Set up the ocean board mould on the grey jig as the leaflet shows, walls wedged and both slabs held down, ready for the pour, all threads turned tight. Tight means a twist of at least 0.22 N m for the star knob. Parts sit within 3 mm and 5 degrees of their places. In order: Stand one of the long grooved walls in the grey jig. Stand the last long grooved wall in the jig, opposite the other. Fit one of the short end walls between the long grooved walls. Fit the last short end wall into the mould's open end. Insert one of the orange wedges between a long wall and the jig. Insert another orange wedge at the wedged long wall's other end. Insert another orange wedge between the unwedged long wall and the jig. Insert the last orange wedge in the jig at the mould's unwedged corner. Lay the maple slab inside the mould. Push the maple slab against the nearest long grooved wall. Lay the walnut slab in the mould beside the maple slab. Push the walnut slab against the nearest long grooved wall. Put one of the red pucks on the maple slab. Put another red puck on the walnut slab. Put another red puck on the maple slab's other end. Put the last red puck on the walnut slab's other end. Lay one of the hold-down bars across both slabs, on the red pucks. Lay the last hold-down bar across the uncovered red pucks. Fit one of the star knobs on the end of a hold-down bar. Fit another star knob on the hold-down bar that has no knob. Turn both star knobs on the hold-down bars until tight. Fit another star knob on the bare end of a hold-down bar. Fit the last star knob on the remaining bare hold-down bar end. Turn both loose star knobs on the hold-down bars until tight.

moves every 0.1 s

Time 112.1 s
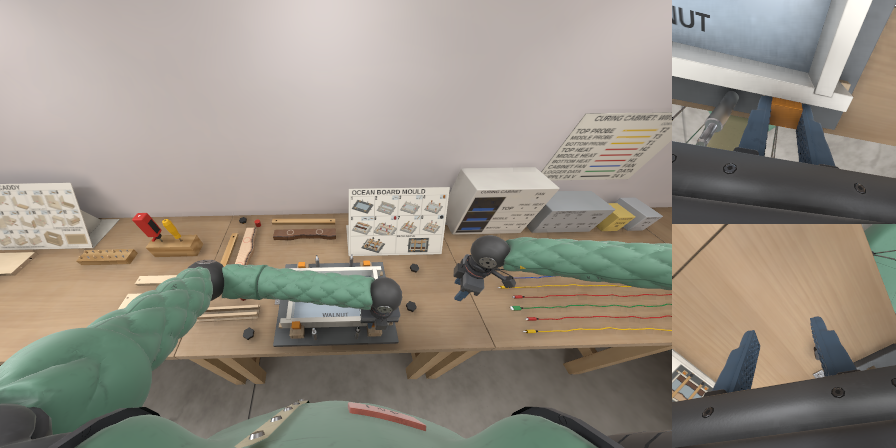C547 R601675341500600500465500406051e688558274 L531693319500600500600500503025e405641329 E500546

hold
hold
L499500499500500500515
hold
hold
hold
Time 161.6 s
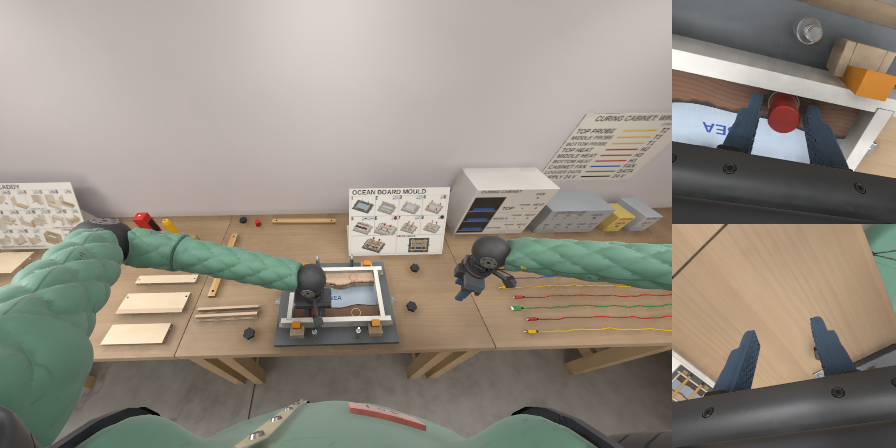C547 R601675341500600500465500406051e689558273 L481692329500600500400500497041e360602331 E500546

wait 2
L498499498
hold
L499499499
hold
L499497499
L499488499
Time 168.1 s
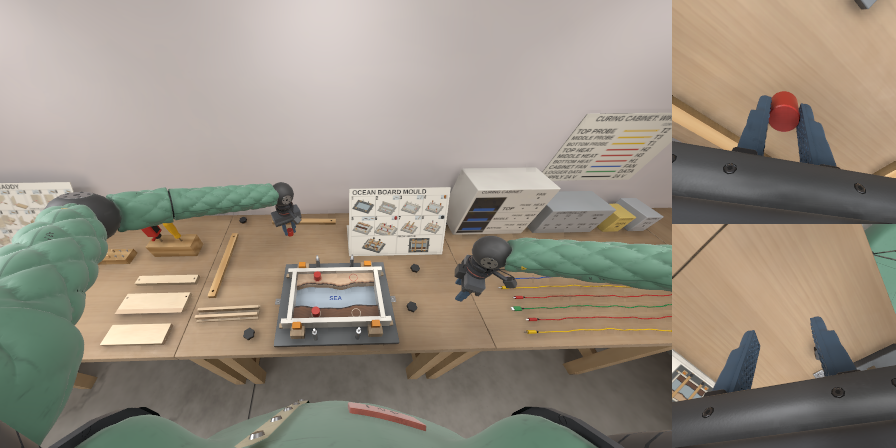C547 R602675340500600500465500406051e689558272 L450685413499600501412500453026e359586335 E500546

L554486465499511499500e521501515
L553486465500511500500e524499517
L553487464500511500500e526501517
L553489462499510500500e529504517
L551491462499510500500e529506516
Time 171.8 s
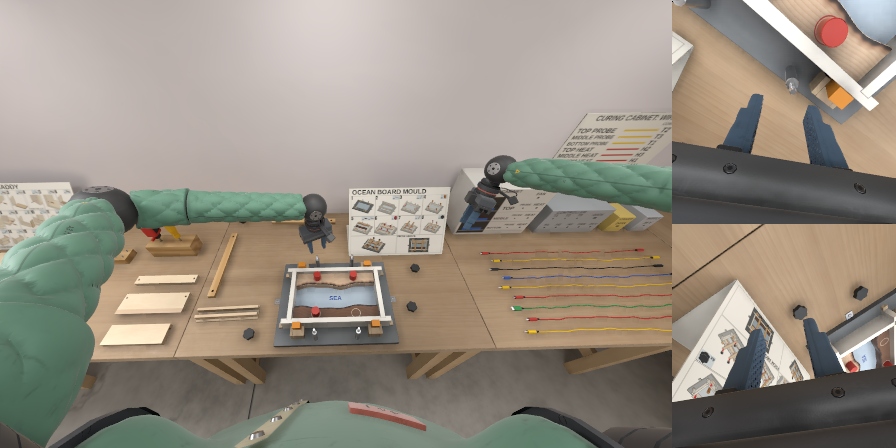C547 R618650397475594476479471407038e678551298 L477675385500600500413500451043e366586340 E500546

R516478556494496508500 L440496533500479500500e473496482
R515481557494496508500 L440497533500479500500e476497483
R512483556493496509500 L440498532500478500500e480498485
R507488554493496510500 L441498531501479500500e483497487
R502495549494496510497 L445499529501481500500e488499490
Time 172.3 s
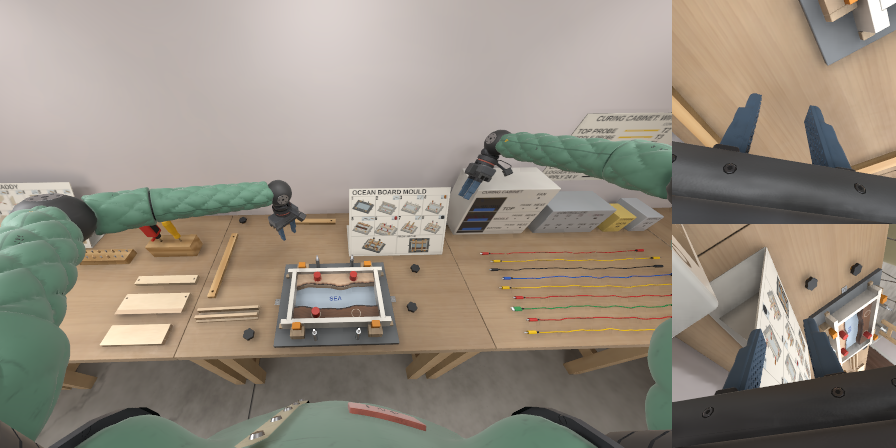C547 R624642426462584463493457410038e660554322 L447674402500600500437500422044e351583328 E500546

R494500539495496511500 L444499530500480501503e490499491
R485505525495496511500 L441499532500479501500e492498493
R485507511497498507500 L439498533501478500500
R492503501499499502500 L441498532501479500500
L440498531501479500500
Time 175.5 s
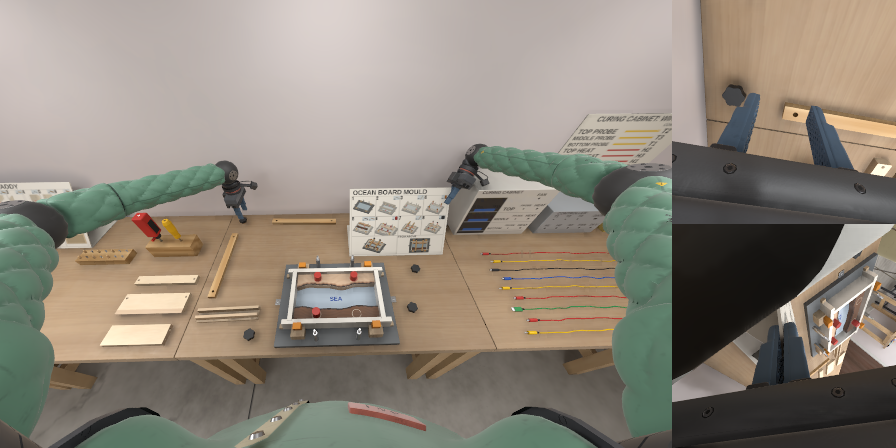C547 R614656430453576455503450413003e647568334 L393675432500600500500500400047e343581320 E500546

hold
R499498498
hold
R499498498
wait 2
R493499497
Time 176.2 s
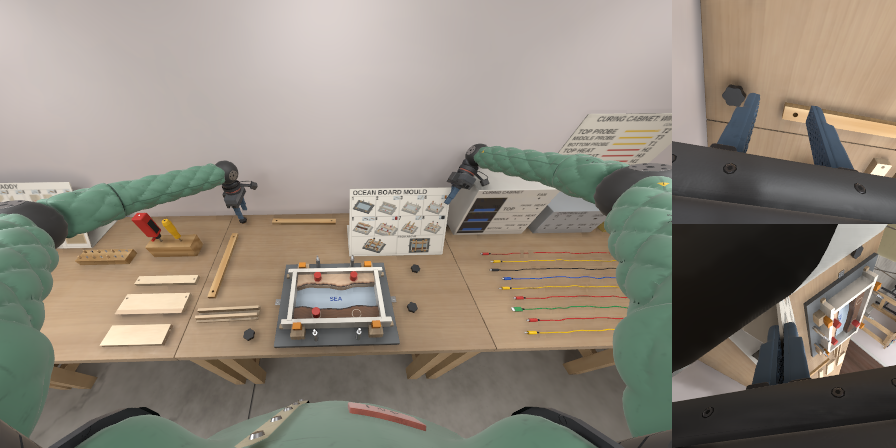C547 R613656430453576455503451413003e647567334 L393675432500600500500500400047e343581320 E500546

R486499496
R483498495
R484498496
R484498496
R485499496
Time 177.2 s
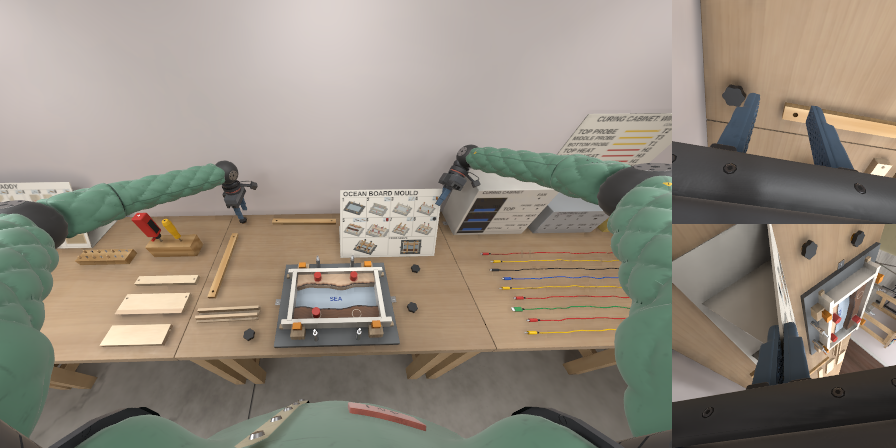C547 R604656428453576455503451413003e648567333 L393675432500600500500500400047e343581320 E500546

hold
R500499499
hold
hold
hold
R501496499
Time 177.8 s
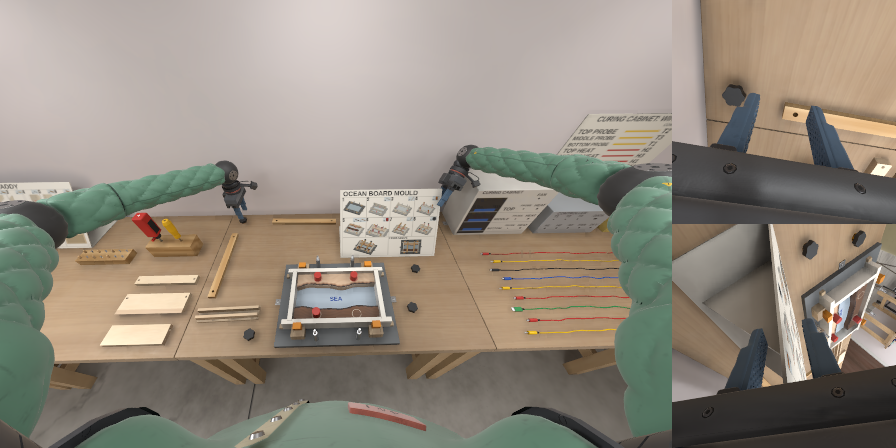C547 R604656428453577456503451413036e649567333 L393675432500600500500500400047e343581320 E500546

R507487505
R513476511
R516471514
R515473513
R509482507
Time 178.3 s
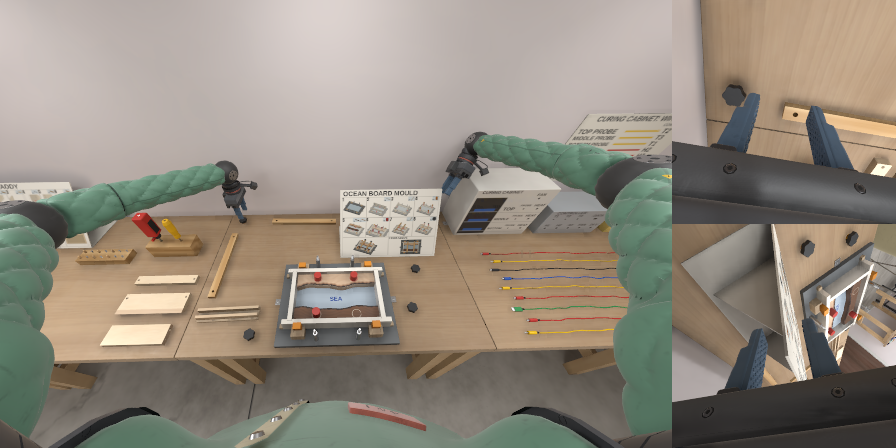C547 R610645434453577456503451413036e646564335 L393675432500600500500500400047e343581320 E500546

R503493501
hold
hold
R508501501509493499500e489501510
R515504504518485497513
R517506509522480495500
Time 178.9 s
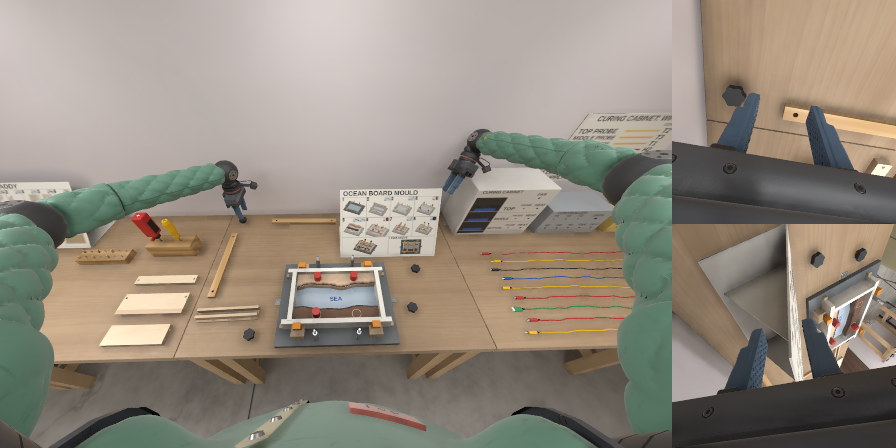C547 R614645435459582461511462408036e648561334 L393675432500600500500500400047e343581320 E500546

R512510513522477494528
R507513517522475493500
R505515518521475492506
R504516518520475490500
R504516518519474489500
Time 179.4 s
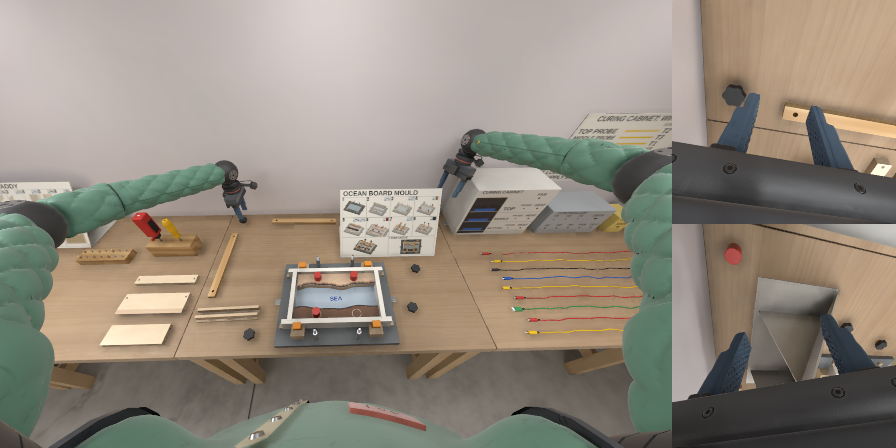C547 R618653445483597483550494413070e649559333 L393675432500600500500500400047e343581320 E500546

R503515516517475488500e486502512
R502513513514479489500 L500498498
R501506508508487493500
hold
R500499499
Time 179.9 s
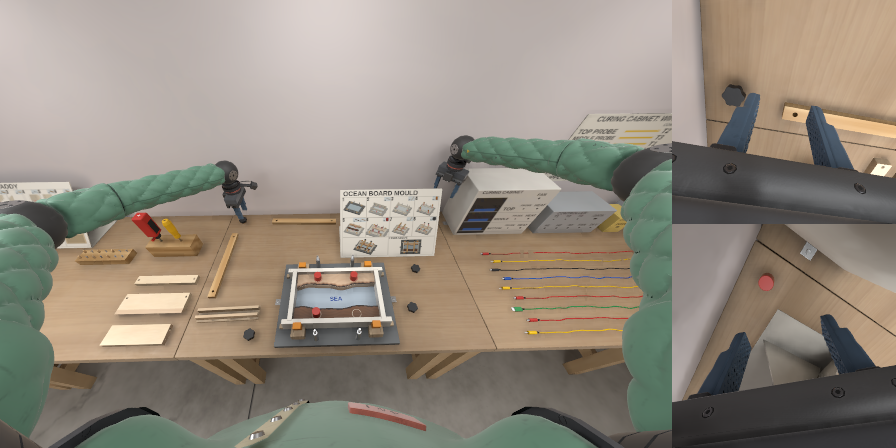C547 R619659451500600500573500432070e649558334 L394675432500600500500500400047e343581320 E500546

hold
hold
hold
R500513499500509500500
R501529500499517500500
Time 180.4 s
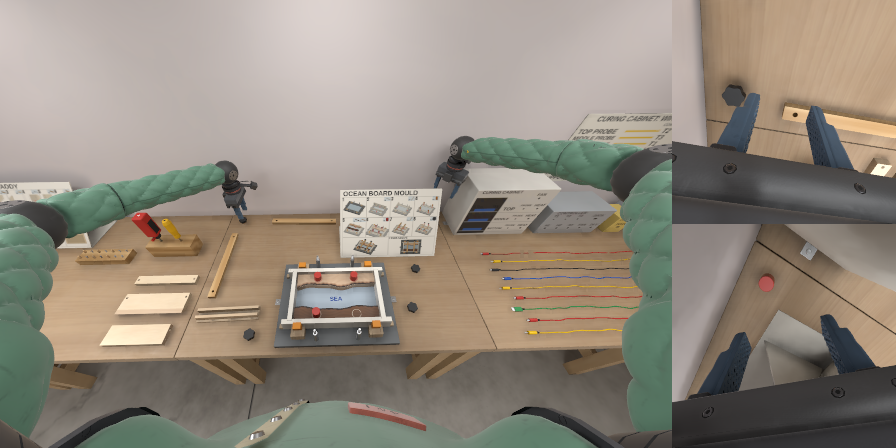C547 R619659451500600500572500431070e648559334 L393675432500600500500500400047e343581320 E500546

R501544502499519500500
R501550505499515500500
R500555504500502500500
R500553503502489499500
R499548506503482499500
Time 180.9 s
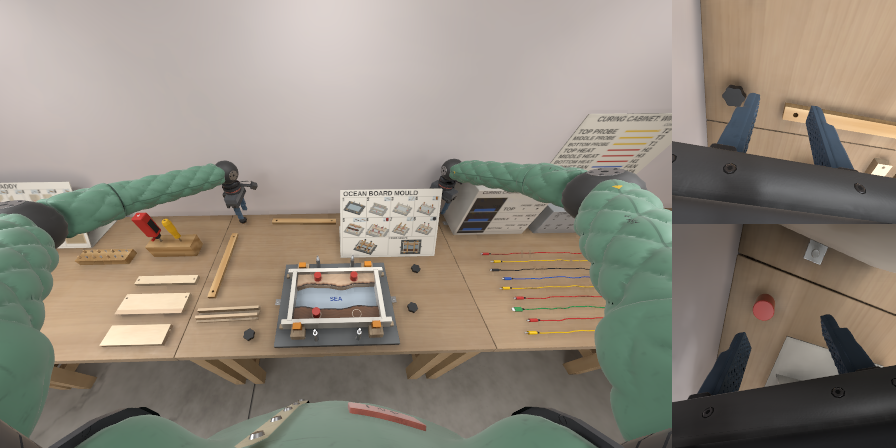C547 R620688453500600498560499420070e638575340 L394675432500600500500500400047e343581320 E500546

R498539511502482500500
R499532507501489500500
R500524501501496500460
R501511499501499499460
R500503498500499499460
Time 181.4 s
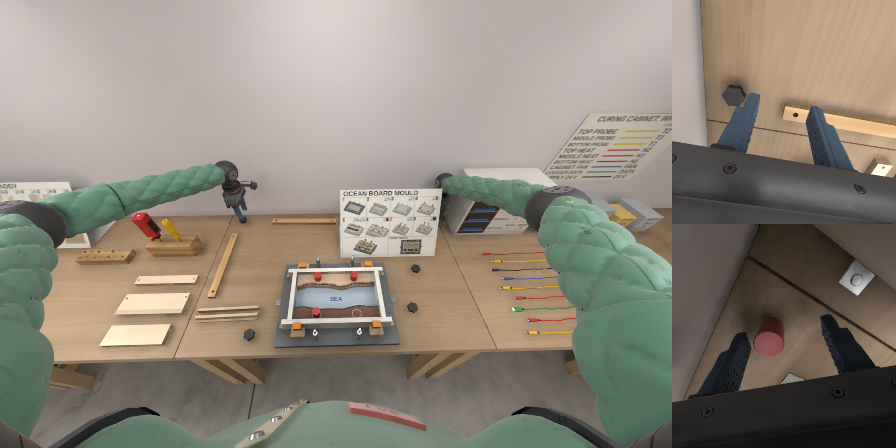C547 R619704457500600500573500431068e628588343 L394675432500600500500500400047e343581320 E500546

R500498498500500500460
R501498498500500500460
R501497499501500500472
hold
hold
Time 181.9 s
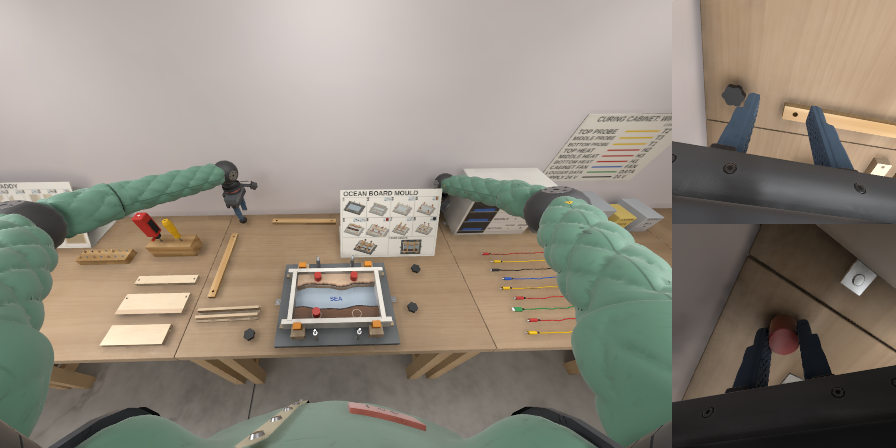C547 R620704457500600500573500432026e628588343 L394675432500600500500500400047e343581320 E500546

hold
R500498498
hold
R500495497
R501481495500503500500e492496508
R502465493499507500500
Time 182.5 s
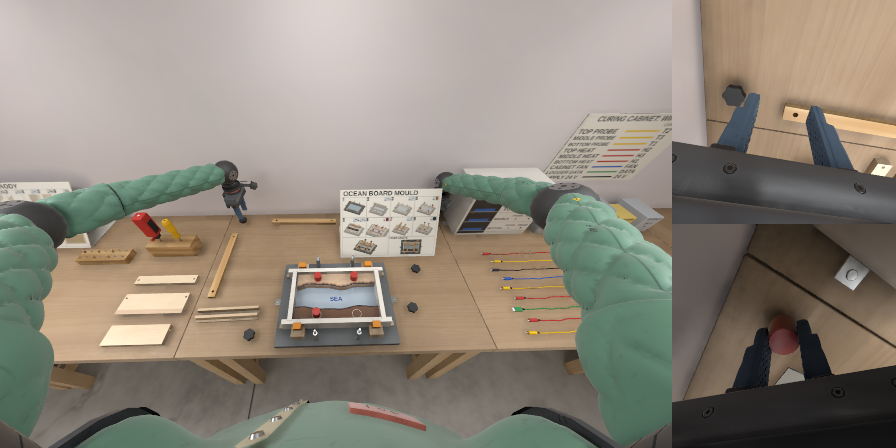C547 R620700456500600500571500430026e630585342 L394675432500600500500500400047e343581320 E500546

R505450488498516500500
R507443481496526500500
R508442475495532499500
R506446471495533499500
R503448465495530499500
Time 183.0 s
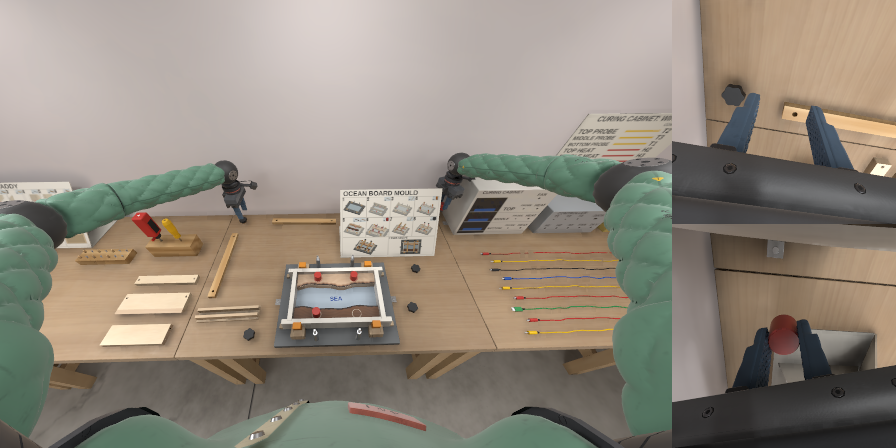C547 R622673445500600494530495405026e646565335 L393675432500600500500500400047e342581320 E500546

R499450457495524499500e524469481
R492458449
R485467443498499501500
R478479440499487501500
R472487440501480502500
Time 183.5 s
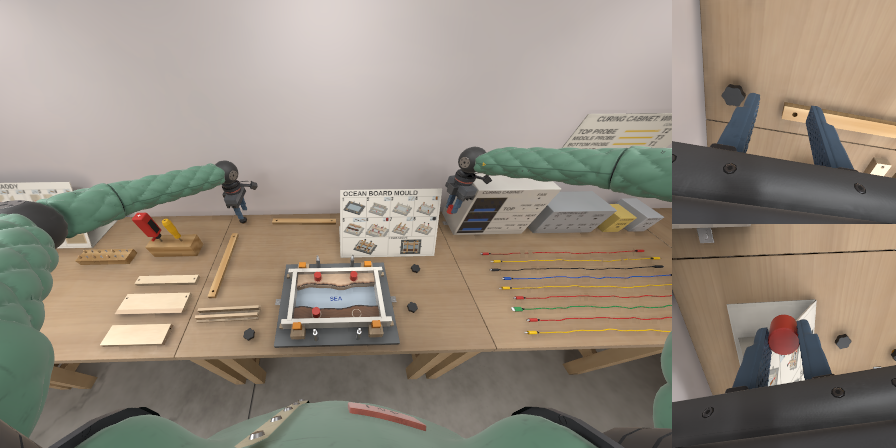C547 R615656418500600492527492404026e665551317 L393675432500600500500500400047e342581321 E500546

R466495443502476503500e514496481
R463501445502474502500
R458505447501473502500
R456508451501476502500
R452512454501479501500
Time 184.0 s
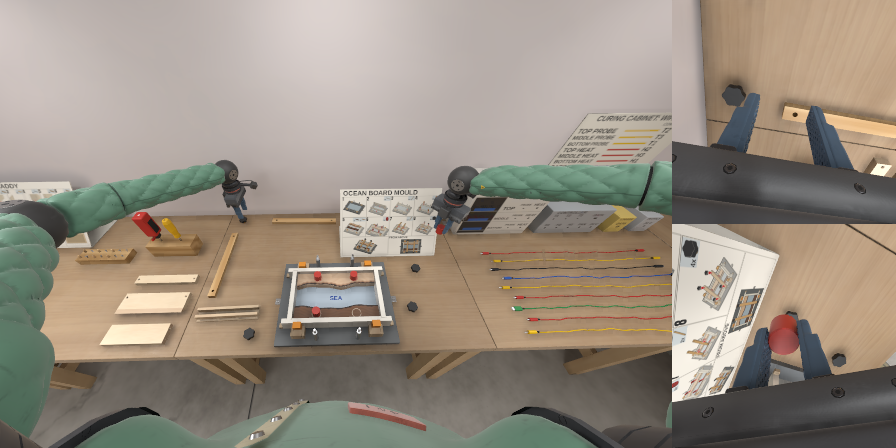C547 R595658391500600496565497424026e673550307 L393675433500600500500500400047e343581321 E500546

R450514456501481501500e490507515
R449515458500482501500e485506522
R449515461500484501500e482507525
R448516462500486501500e479511528
R448515462501487500500e475512531
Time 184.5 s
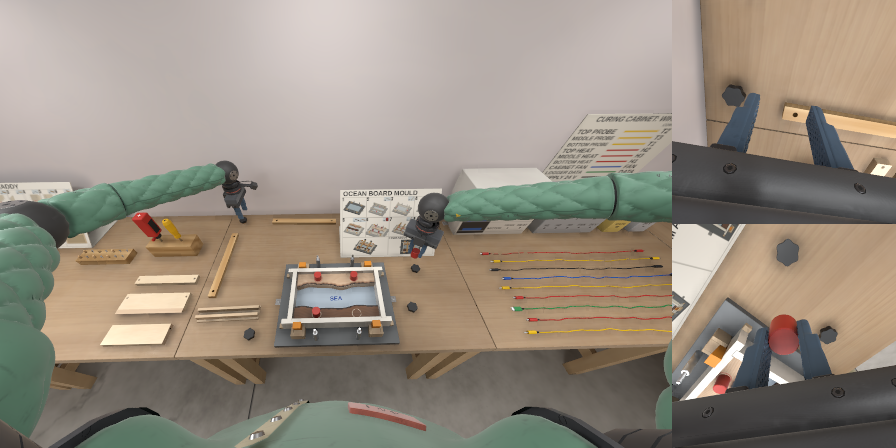C547 R568667370500600497585498447026e668553315 L394675433500600500500500400047e343582321 E500546

R448515461501486500500e472513533
R449514462501485501500e470514533
R449514461500485501500e468517533
R450513460500485501500e463518534
R450514459501484501500e461519534
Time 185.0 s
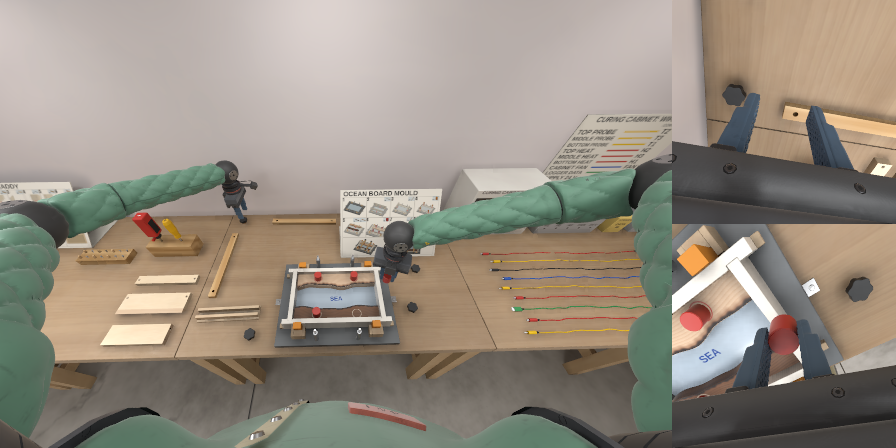C547 R541675350500600498596499472026e653560331 L394675433500600500500500400047e343581321 E500546

R452514459501483500500e458520534
R453515459501482500500e455522533
R455517459501482500500e453524531
R464518467501486501500e460521524
R477518478501491501500
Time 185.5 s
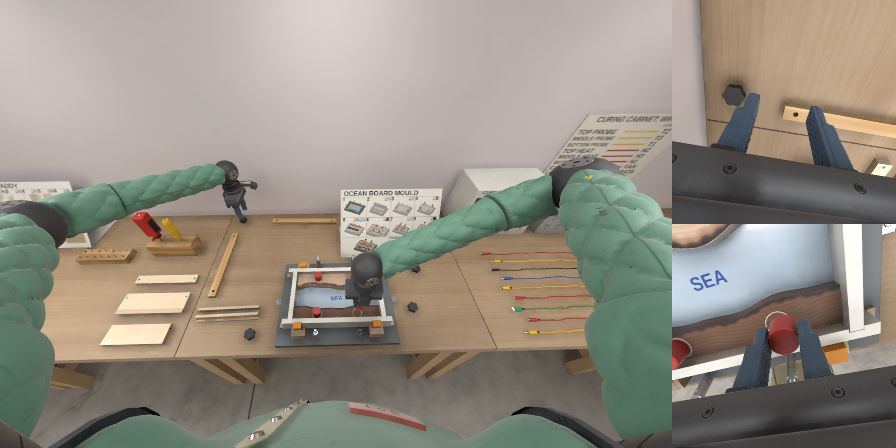C547 R521683332501600500600499499026e631571346 L394675432500600500500500400047e344581321 E500546

R490522488
R499523495
R502515499
hold
R501500500
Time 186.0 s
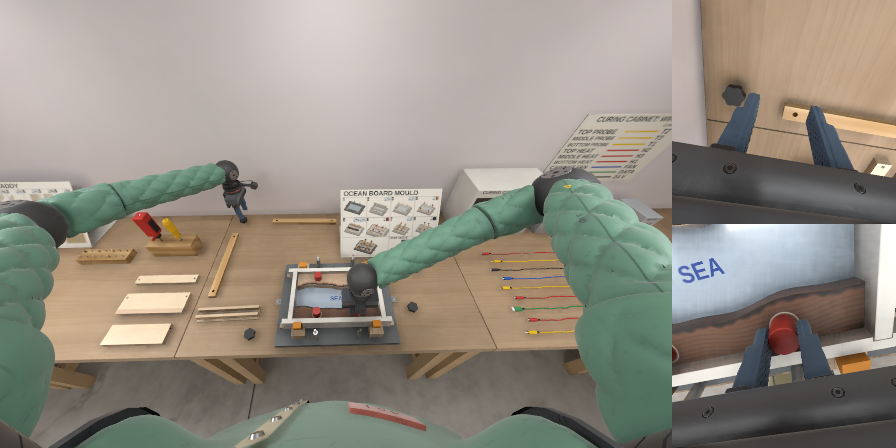C547 R517692329500600500600500503026e627578347 L394675433500600500500500400047e343581321 E500546

hold
R500500499500500500515
hold
R501500499
hold
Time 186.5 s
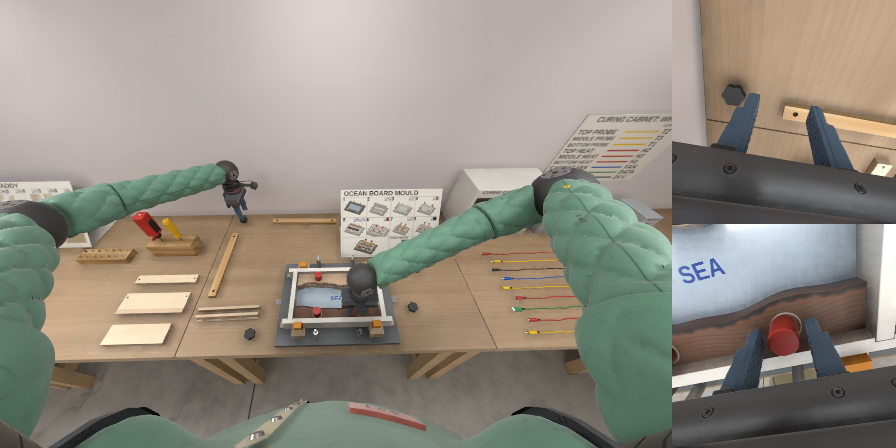C547 R518692329500600500600500503041e627578347 L394675433500600500500500400047e344581321 E500546

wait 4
R501499499
R502499500
hold
hold
hold
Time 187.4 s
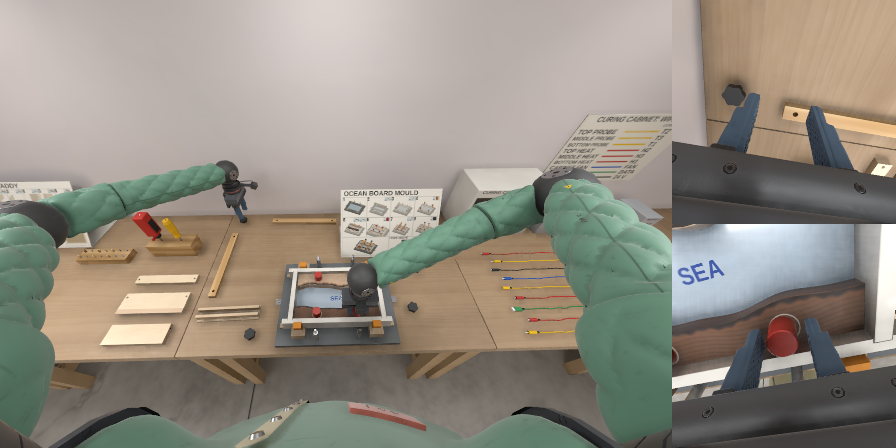C547 R518692330500600500600500503041e627578347 L394675433500600500500500400047e344581321 E500546

R501488498 L497503484500489500500
R502478498 L493508468500478500500
R506475499 L489511456500471500500e482504478
R513478499500499500500 L489511453500468500500e482503477
R527482501500498500500 L490512453500468500500e483505476
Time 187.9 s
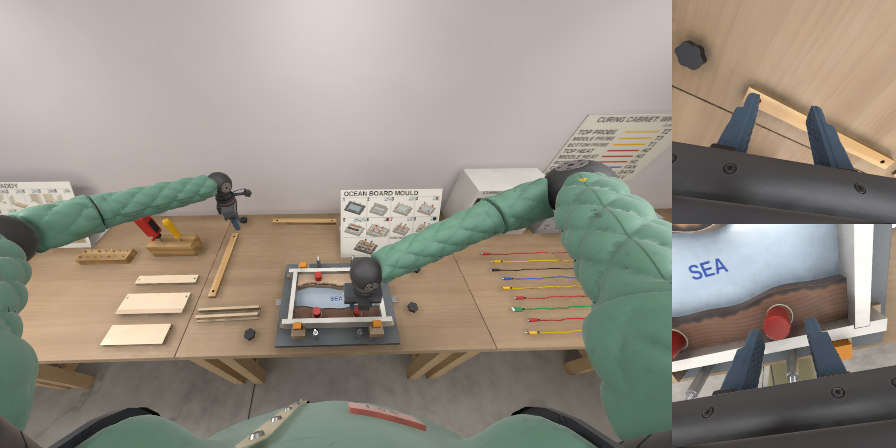C547 R520684329500600500600500503041e632572346 L390680417500600500538500407047e335582310 E500546

R540485504500498500503 L490514452500467500500e483506474
R550489505500498500500 L491513453500466500500e484505474
R556491506500497500504 L490514452500466500500e484504473
R559494506500497500500 L489514452499467500500e486505474
R559495506500497500503 L488513453499467500500e486503473
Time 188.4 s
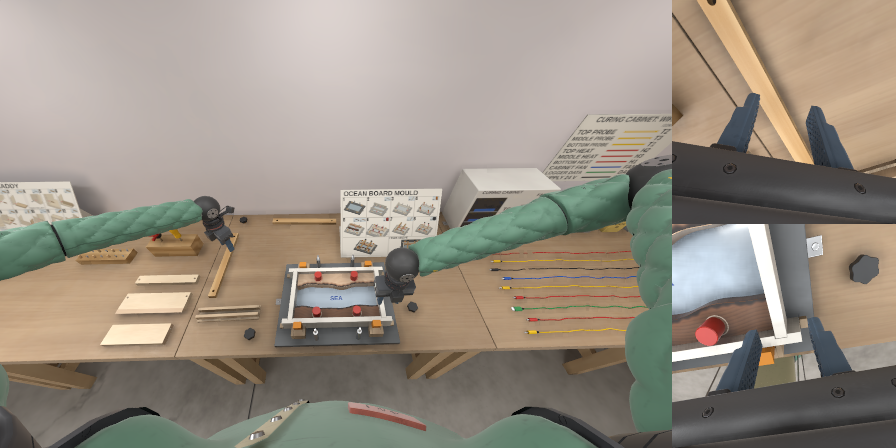C547 R545678333499600500600501508047e655560329 L384688393500600500584500446047e323582293 E500546

R561496506 L488514452500466500500e487502473
R562496506500498499500 L489514453500467500500e488501474
R563496506500497499500 L490512457500470500500e490499478
R562496507500497500500 L492509465500475500500
R563496507500497500500e530490449 L496505478500485499500e498500494
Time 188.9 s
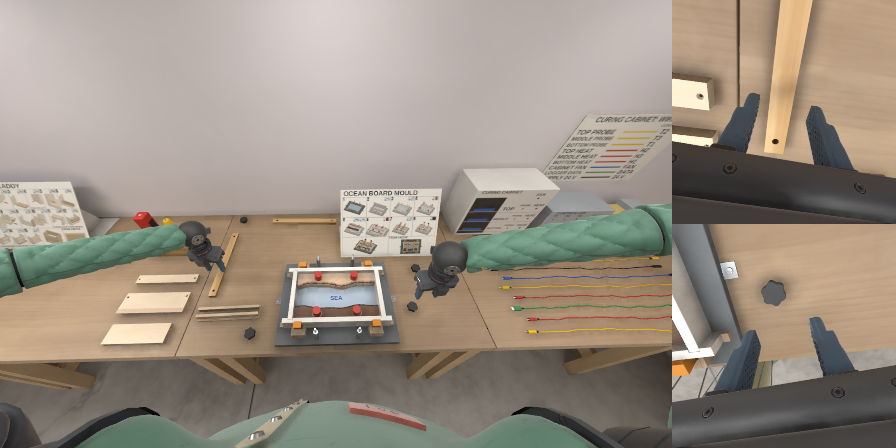C547 R578676338499600500599501513050e678552302 L379695371500600500600500499047e316580278 E500546

R560496506500497499500e527502446 Le501502501
R555497506500497499500e524512446 L501499500500499500500
R544498504e518516454
R527498502e508510476
R511498500e502503494
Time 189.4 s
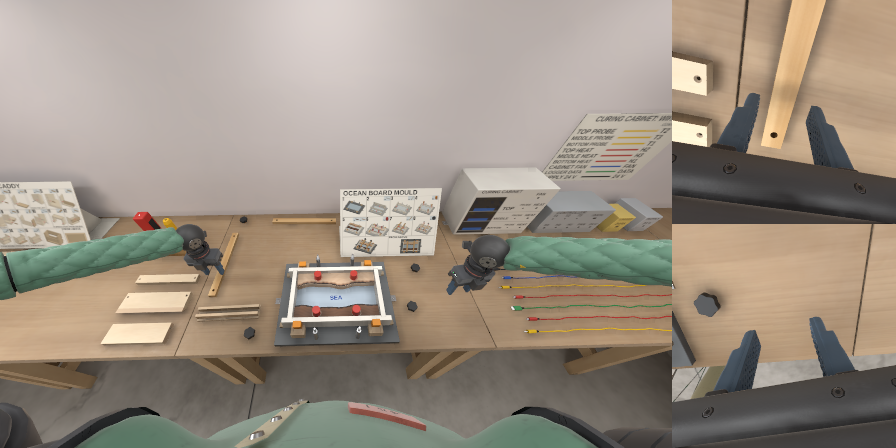C547 R602675341500600500599500516050e689556275 L378695369500600500600500504047e314580277 E500546

hold
hold
hold
hold
R500499498
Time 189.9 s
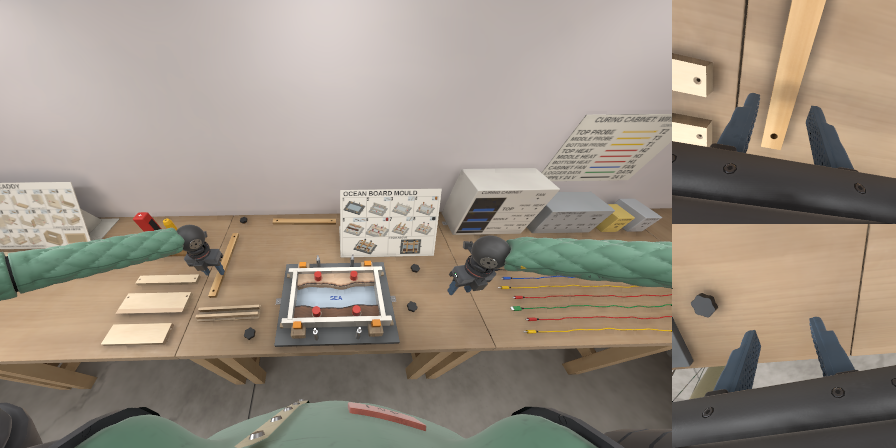C547 R602675341500600500599500516050e690557275 L378696369500600500600500504047e315580277 E500546

L501497498
R499499499
hold
hold
hold
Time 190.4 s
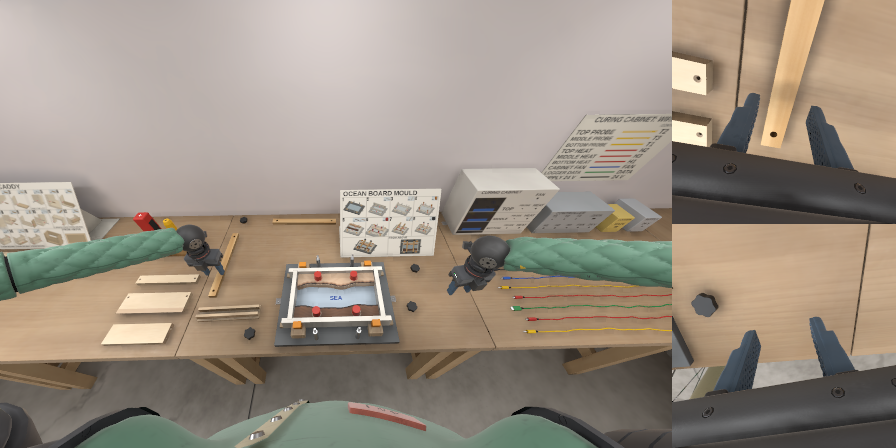C547 R602675341500600500599500516050e689557275 L378696369500600500600500504047e315580277 E500546

L500502516
L500505534
L500510544
L500516543
L500521529
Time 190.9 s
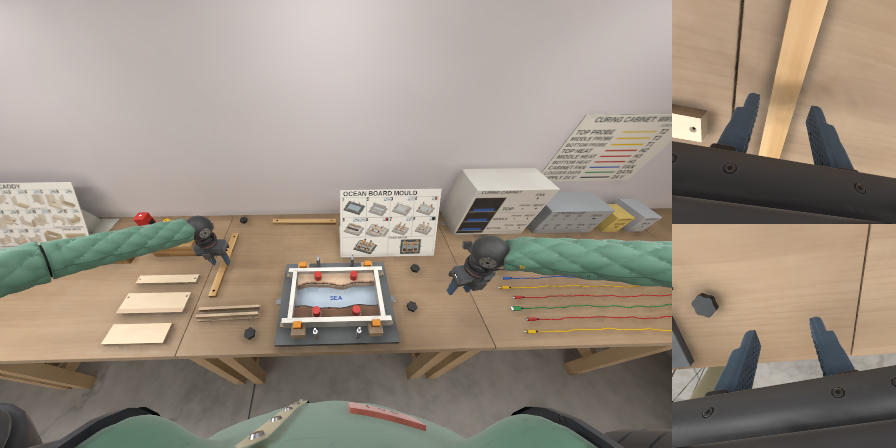C547 R602675341500600500599500516050e689557276 L378699384500600500600500504047e321587288 E500546

L500521513
L499512502
R500498497 L499503498
hold
hold
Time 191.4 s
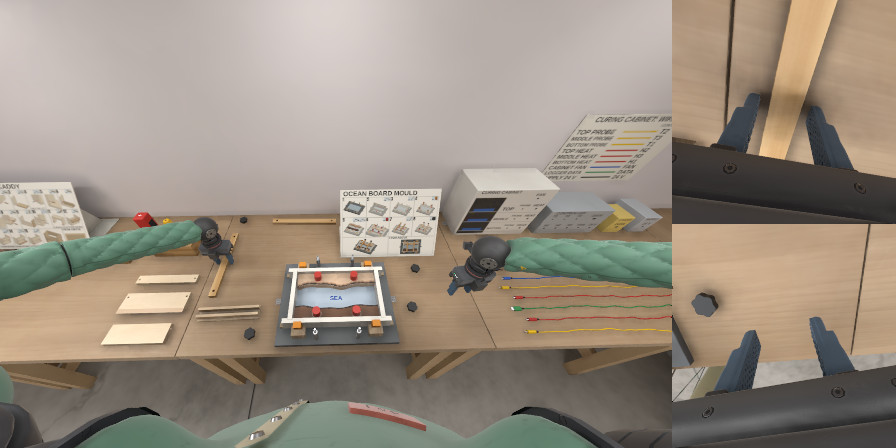C547 R602675341500600500599500516050e689557275 L378706389500600500600500504047e324590291 E500546

L500499500500500500460
L500499500500500500460
L500499499500500500460
L500499498500500500472
hold
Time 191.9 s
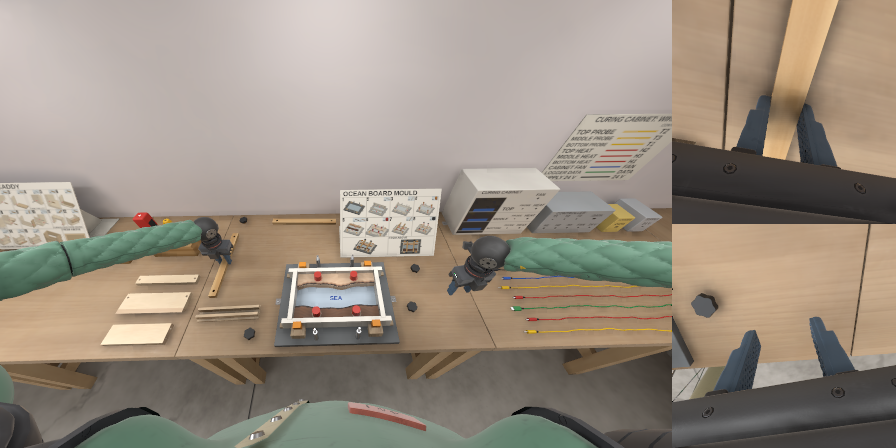C547 R602675341500600500599500516050e689557275 L378707389500600500600500504027e324590291 E500546

hold
hold
hold
L504487498
L510476495e499492504
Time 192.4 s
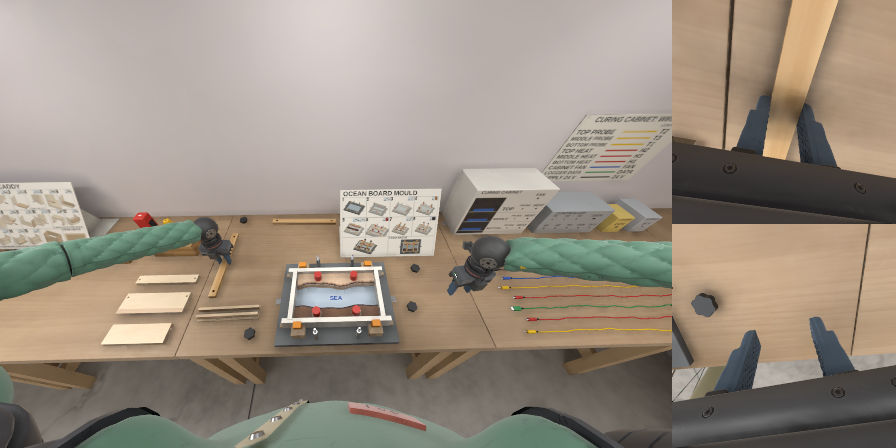C547 R602675341500600500599500516050e689557275 L378705389500600500600500504027e323590291 E500546

L525471489
L540473483
L550476478
L554478477
L555481476e510504516
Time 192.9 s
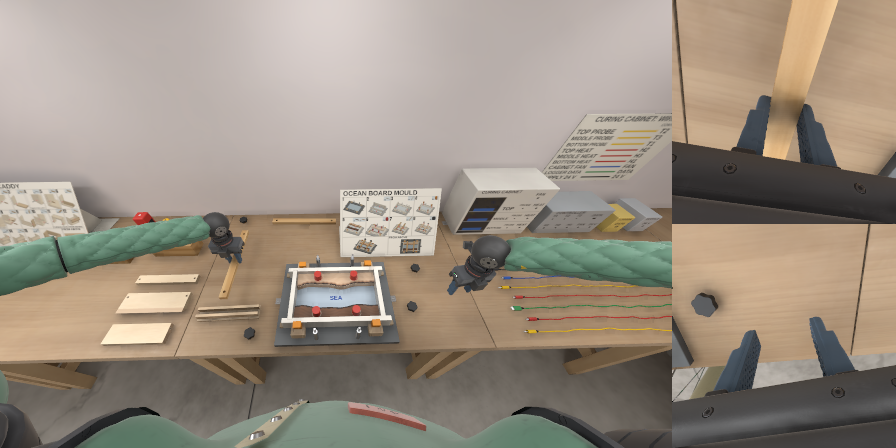C547 R602675341500600500599500516050e689557275 L398692381500600501600500504027e323587292 E500546

L556482475e511503518
L555482475
L556483475
L555485475
L557485474e521512526
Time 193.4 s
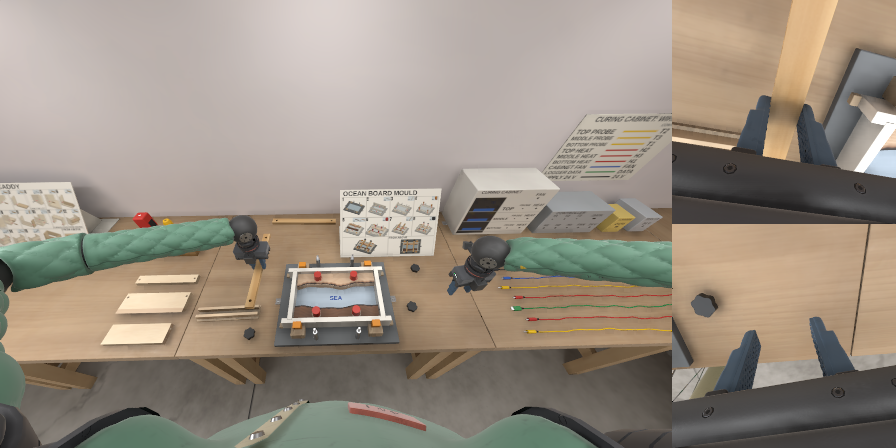C547 R602675341500600500599500516050e689557275 L428684368500600500600500504027e328590300 E500546

L555485474500501500500e523511528
L555486475e525514528
L556487474e529517529
L555488475e532517530
L557491474e537519532
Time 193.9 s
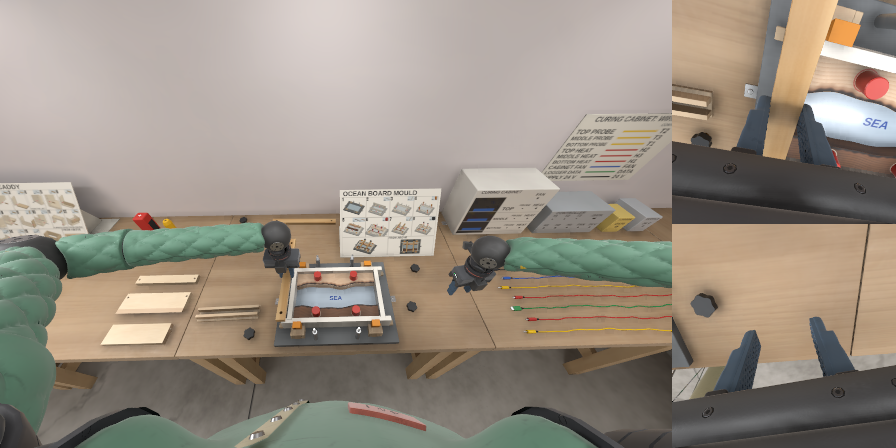C547 R602675341500600500599500516050e689557275 L458677355499600500600501503027e341597314 E500546

L556495475e540520532
L549500480
L540504485
L523503491
hold
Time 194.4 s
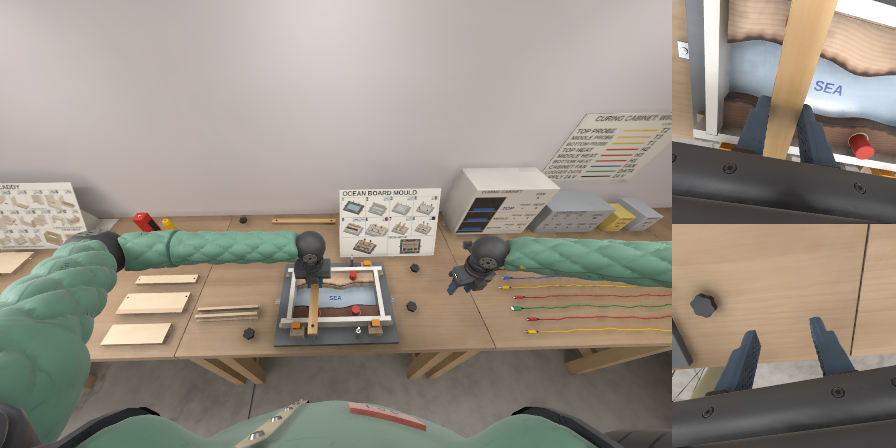C547 R601675341500600500599500516050e688557275 L481678346499600500600501503027e357607326 E500546

hold
hold
L499499499
hold
hold
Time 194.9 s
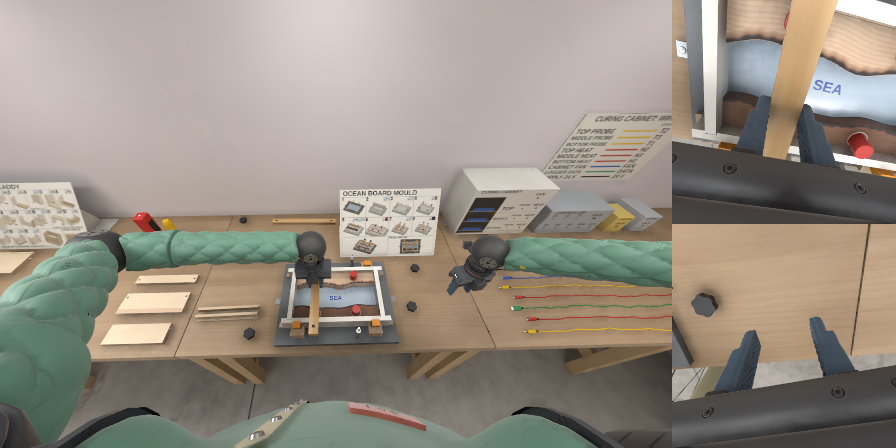C547 R601675341500600500599500516050e689557275 L481678346500600500600500503027e358607326 E500546

L499500500
hold
hold
hold
L498501498500499500500
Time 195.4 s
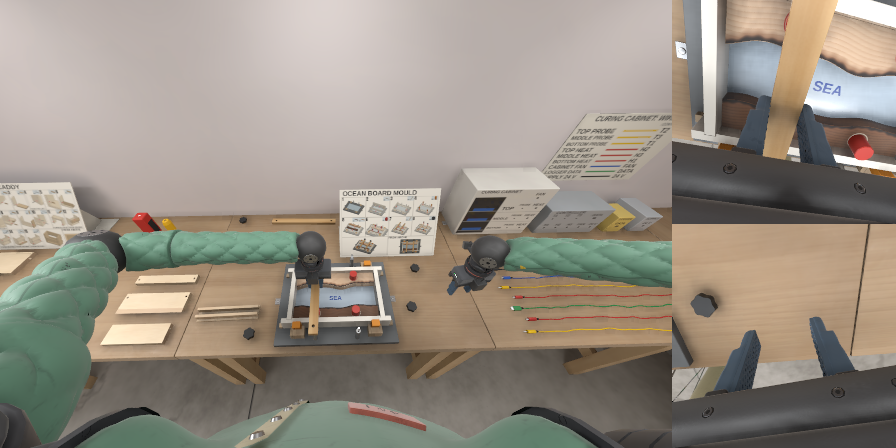C547 R601675341500600500599500516050e688557275 L481678347500600500600500503027e358607325 E500546

L498503498
L498504498
L499503498
L499501499
hold
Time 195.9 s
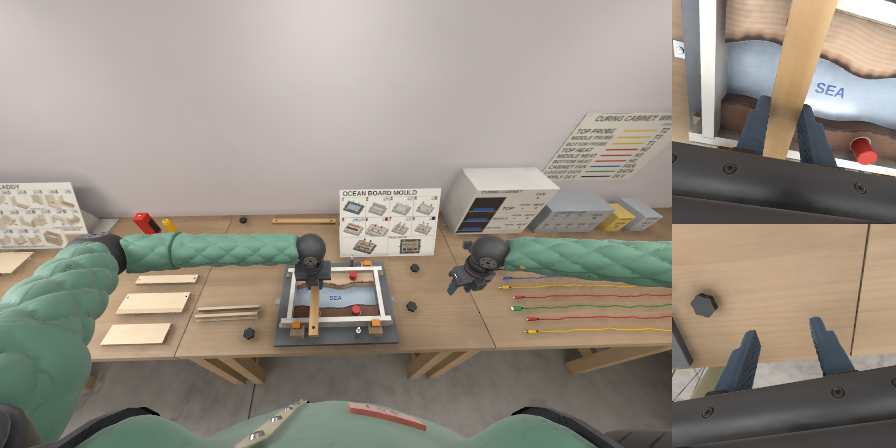C547 R601675341500600500599500516050e688557275 L481680346500600500600500504027e358608325 E500546

L499499499
hold
hold
hold
L499498499
hold
L498498498
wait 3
L500499500
L500500500
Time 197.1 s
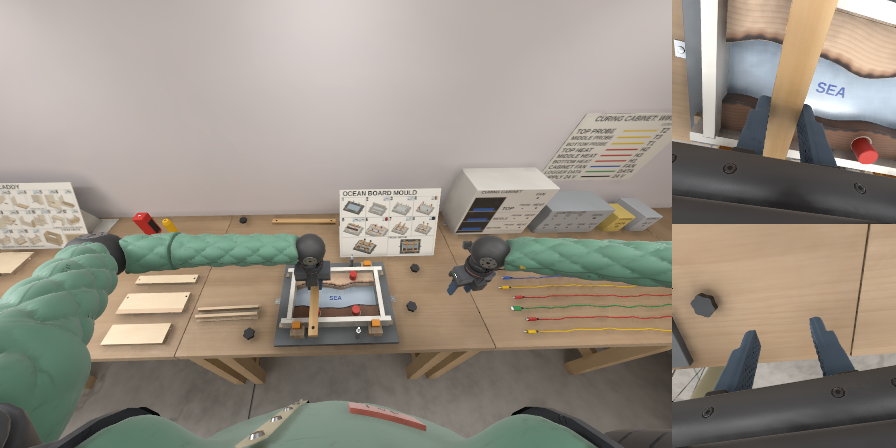C547 R601675341500600500599500516050e688557275 L480680346500600500600500504027e357608325 E500546

L500501500
L499503499
L499504499
L499505499
hold
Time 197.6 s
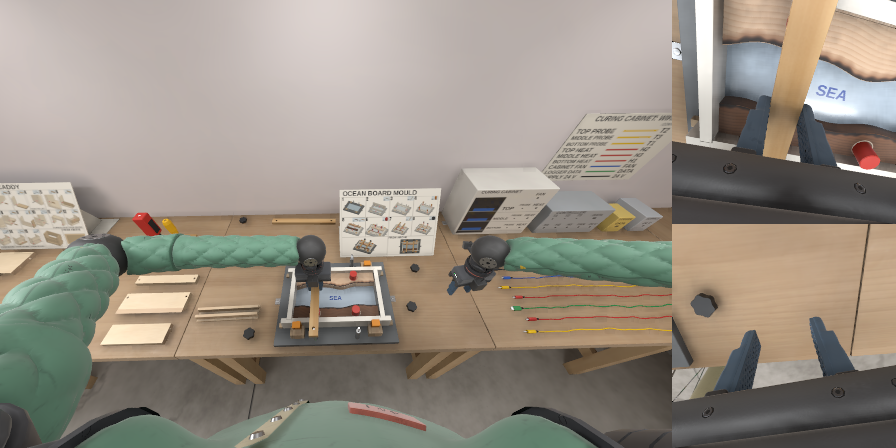C547 R601675341500600500599500516050e688557275 L480682346500600500600500504027e358609324 E500546

hold
hold
L499507499
L499514499e504504501
L499511498
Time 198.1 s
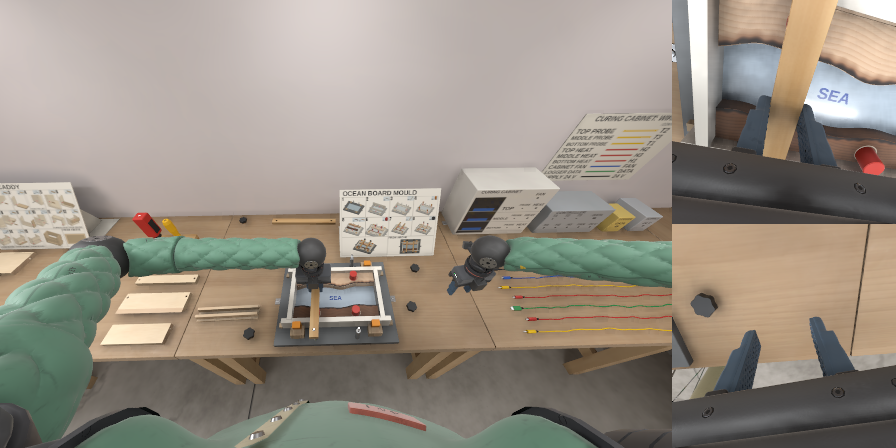C547 R601675341500600500599500516050e688557275 L481685346500600500600500504027e358610324 E500546

hold
hold
hold
L499500499500500500515
hold
hold
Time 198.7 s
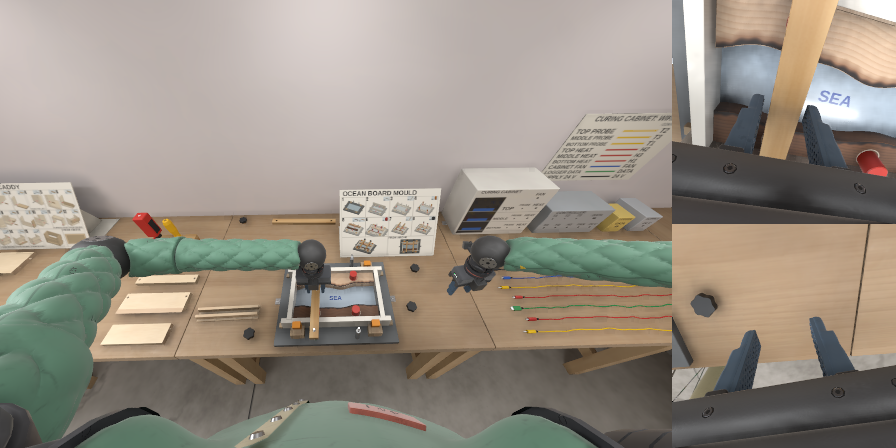C547 R601675341500600500599500516050e688557275 L480687347500600500600500504042e358610324 E500546

hold
hold
hold
L499487501
L499476505501497499500
L498475520501491499500
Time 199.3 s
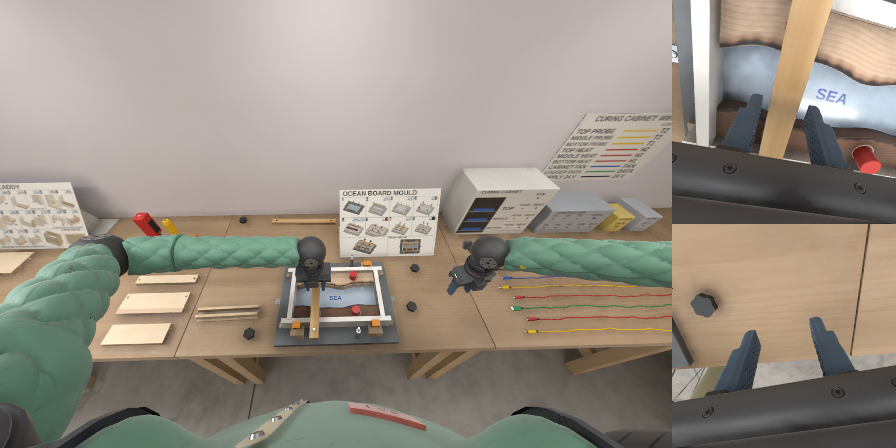C547 R601675341500600500599500516050e688557275 L481682347500600501600500505042e358609325 E500546

L496480536500485499500
L494485552499478499500e506493509
L493490561499474498500e509495510
L492496565500472498500e513499511
L491502564500472499503e515504510
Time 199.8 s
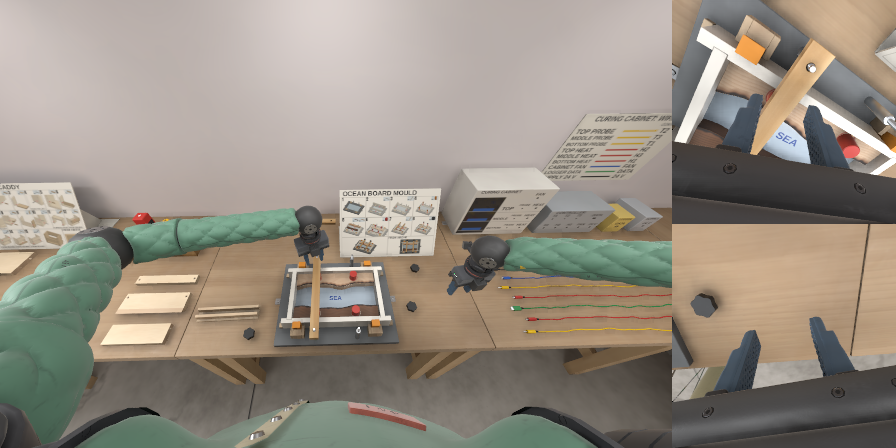C547 R601675341500600500599500516050e688557275 L478676375502600500590498543042e360606328 E500546

L489507563500472499500e518506510
L488511562500471499500e521508511
L487515562499471499500e524510512
L488518560499472499500e528511513
L491520562500471500500e535512516
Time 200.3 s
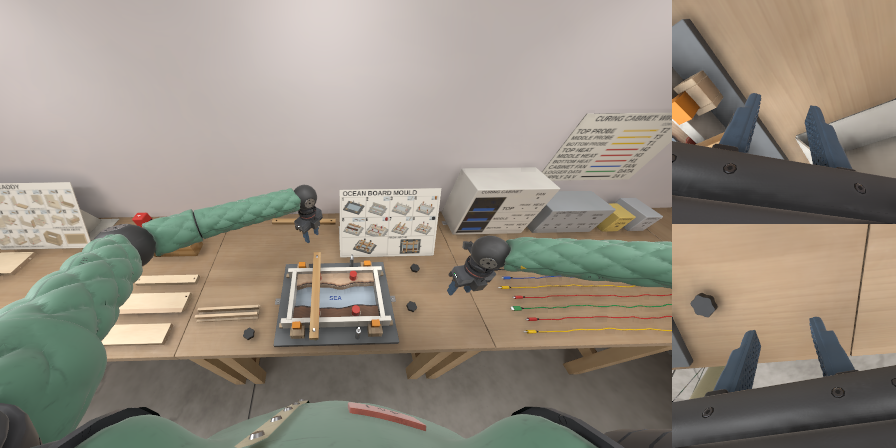C547 R601675341500600500599500516050e688557274 L472683408504600499556499583045e369609333 E500546

L495520561500471501500e542512519
L502520560500471501500e551510522
L508518559501472502500e560507525
L514516551501475503500e563505525
L516512540501481504500
